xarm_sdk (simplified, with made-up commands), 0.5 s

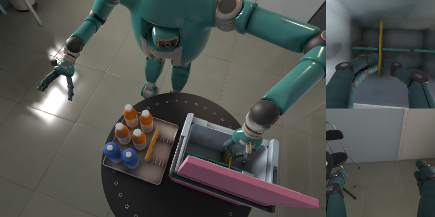R 466 -388 871, 94 -1 -35, -1 -100 -1, 126, tips 0 -75 146, 12 74 147, -12 74 147. L 511 411 930, 27 6 -96, -1 -100 -6, 10, tips 0 15 145, 12 -13 146, -12 -13 146. Base. Camera 755 188 1619, -44 -11 -89, -31 95 3
right.set_servo_cartesian([466.0, -387.5, 870.5, -177.9, -69.6, -2.8])
right.set_gripper_position(850)
right.move_thumb(0.0, -74.9, 145.6)
right.move_index(11.5, 73.7, 146.7)
right.move_middle(-11.5, 73.7, 146.7)
left.set_servo_cartesian([511.0, 411.5, 929.9, -176.2, -15.6, -1.8])
left.set_gripper_position(68)
left.move_thumb(0.0, 14.6, 144.8)
left.move_index(11.5, -12.5, 146.1)
left.move_middle(-11.5, -12.6, 145.9)
base.move(0.0, 0.0, 0.0)

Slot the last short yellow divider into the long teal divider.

right.set_servo_cartesian([466.3, -387.4, 870.2, -177.8, -69.6, -2.8])
right.move_index(11.5, 73.6, 146.8)
right.move_middle(-11.5, 73.6, 146.8)
left.set_servo_cartesian([514.3, 316.5, 1018.9, -176.1, -21.3, -2.3])
left.set_gripper_position(97)
left.move_thumb(0.0, 15.6, 145.1)
left.move_index(11.5, -15.5, 146.3)
left.move_middle(-11.5, -14.6, 146.9)
